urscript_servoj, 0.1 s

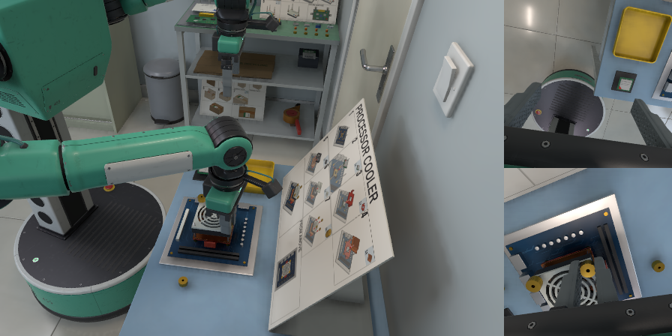R joints 92 35 -95 79 -88 87 -142, 697 -225 82, 1 0 -100, 9 -100 0, 16. L joints 107 30 -92 100 106 -94 85, 560 94 226, 0 0 -100, 26 -97 0, 110. Torso joints 520. Camera 909 -685 675, -26 71 -66, 93 37 4
servoj([1.6144, 0.6123, -1.6586, 1.3739, -1.5333, 1.5100, -2.4712]) # right
rq_move(217) # right
servoj([1.8756, 0.5279, -1.6100, 1.7408, 1.8508, -1.6364, 1.4784]) # left
rq_move(0) # left
set_torso([0.520])

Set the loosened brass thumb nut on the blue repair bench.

servoj([1.6139, 0.6124, -1.6511, 1.3799, -1.5408, 1.5198, -2.7702]) # right
rq_move(235) # right
